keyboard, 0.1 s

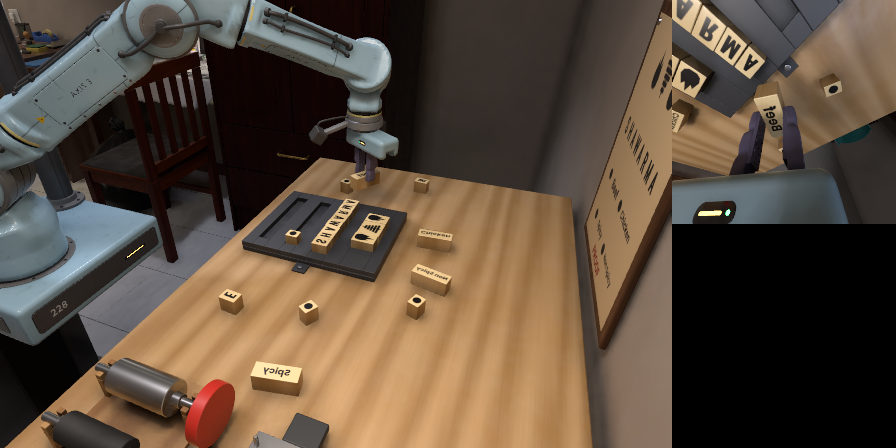R 47 368 779, -2 100 1, -58 -2 82, 21. Base. Camera 449, -1 54 84, 100 1 0

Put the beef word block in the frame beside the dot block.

> a10 s5 i1 e11 x8
